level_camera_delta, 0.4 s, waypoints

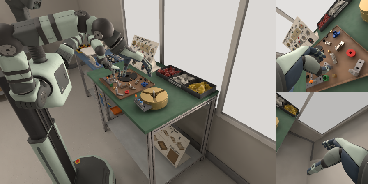R -28 304 602, 0 100 0, 100 0 6, 81, tips 13 -10 103, 18 89 104, 3 89 105, -11 90 102. L -212 628 1209, 0 100 0, -67 0 -74, 26, tips 12 -20 104, 20 -59 105, 5 -58 105, -8 -34 55. Base. Camera 762, -4 54 84, 100 7 0

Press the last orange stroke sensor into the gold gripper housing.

R500500500500500500500 L404520630501453500501t500500500i501500500m500500500r500501499 B500500500
